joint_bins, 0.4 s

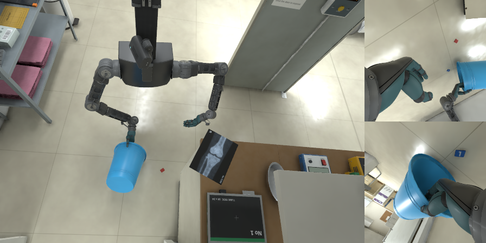R joints 17 31 -91 87 -63 -83 -58, 398 -161 241, 89 -12 45, 44 -6 -90, 0, tips 15 41 124, 22 53 125, 4 55 125, -12 55 120. L joints -54 66 13 111 115 -57 71, 254 303 325, -2 -100 -9, -4 -8 100, 39, tips 15 -19 124, 21 -73 126, 4 -73 125, -12 -74 122. Torso joints 32. Base. Camera 940 -32 1910, -40 18 -90, 10 98 15

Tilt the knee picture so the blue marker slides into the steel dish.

124 122 125 117 116 120 136 1 128 128 128 128 128 128 128 128 128 128 128 128 128 128 128 128 128 128 128 105 128 128 128 128 128 128 128 128 128 128 128 128 128 128 128 128
